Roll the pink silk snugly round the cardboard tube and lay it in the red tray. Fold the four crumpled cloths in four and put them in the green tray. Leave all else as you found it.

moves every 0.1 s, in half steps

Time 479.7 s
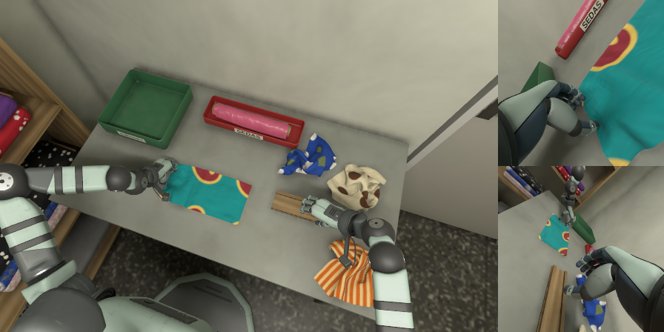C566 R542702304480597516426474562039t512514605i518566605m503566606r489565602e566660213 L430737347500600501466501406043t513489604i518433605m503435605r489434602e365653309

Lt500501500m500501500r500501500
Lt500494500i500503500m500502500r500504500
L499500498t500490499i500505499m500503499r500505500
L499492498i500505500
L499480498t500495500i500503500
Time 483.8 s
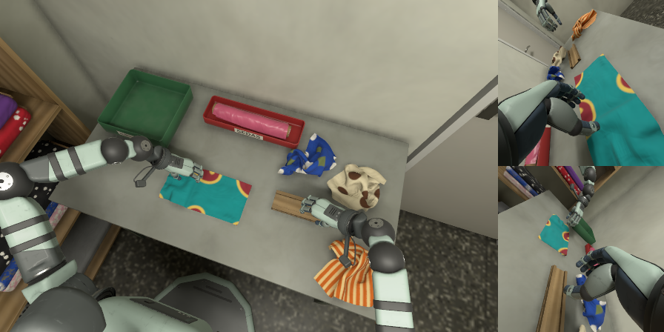C566 R542702304480597516426474562039t512514605i518566605m503566606r489565602e566660213 L451722338502600500401502511048t513490605i518430606m503429605r489429602e366652309

L549524488500530502500m500502500r500502500
L545522487502526500500t500497500i500502500
L538520489502522500500t500500499i500501500e546514520
L527514490500518500500t500497500i500502500m500501500
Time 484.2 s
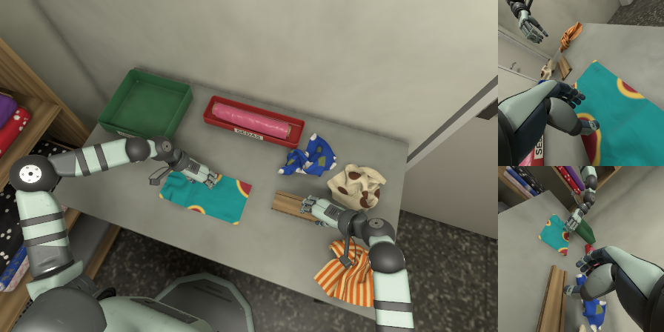C566 R543702304480597516426474562039t512514605i518566605m503566606r489565602e566660213 L461727336501600500405501530045t513489604i518431606m503431605r489430602e378653314

L518510494500512500500t500501500i500501500
L509504496500506500500
L500500498
hold
hold
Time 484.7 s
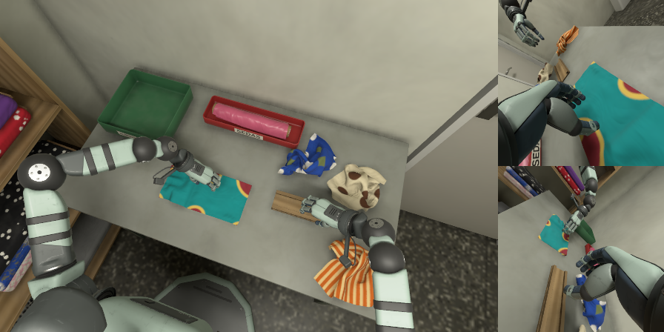C566 R542702304480597516426474562039t512514605i518566605m503566606r489565602e566660213 L463728336501600500406501534045t513489605i518432606m503431606r489431602e382654315

hold
hold
L498498500
hold
L498498500
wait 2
L496504499
L497510497
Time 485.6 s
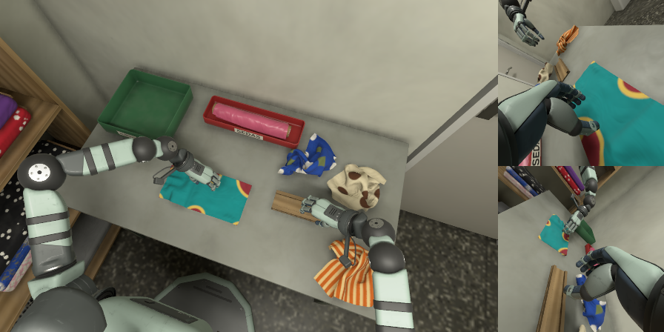C566 R543702304480597516426474562039t512514605i518566605m503566606r489565602e566660213 L462728336501600500406501534045t513489605i518432606m503431606r489431602e382654315

L497518497502500500500
L497524497
L497528495
L497526497
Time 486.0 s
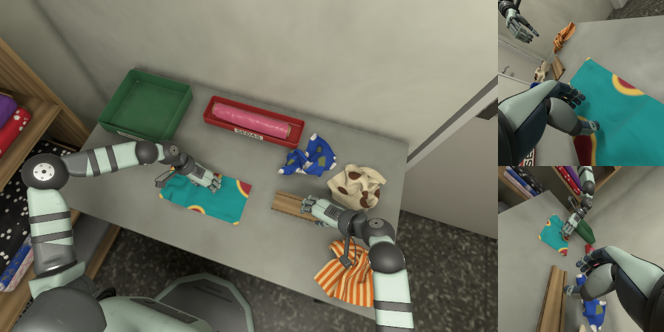C566 R543702304480597516426474562039t512514605i518566605m503566606r489565602e566660213 L462734336501600500406501534045t513489605i518432606m503431606r489431602e382656316

L497518497500500502500
L497510497
L499504498
hold
